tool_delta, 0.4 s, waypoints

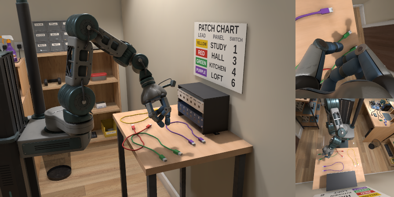R 50 413 985, 34 84 -43, -63 -13 -77, 17, tips 0 -18 157, -14 0 130, 0 18 158, 23 0 97. Base. Camera 1372, -1 30 95, 100 4 0

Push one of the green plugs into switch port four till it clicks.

R505506508501509526499t500499500i497500497m500500500r501500501 B500500500
